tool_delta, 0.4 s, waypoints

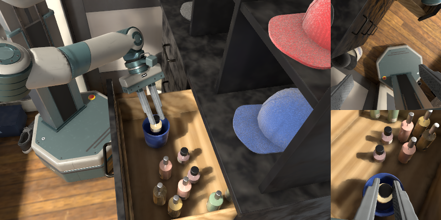R -15 671 525, 32 83 -45, -82 0 -58, 25. L -158 296 888, 0 100 0, -55 0 -83, 128. Camera 1564, 2 77 64, 100 -2 0

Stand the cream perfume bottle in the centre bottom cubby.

R586445362524501464475 L500500500500500500500
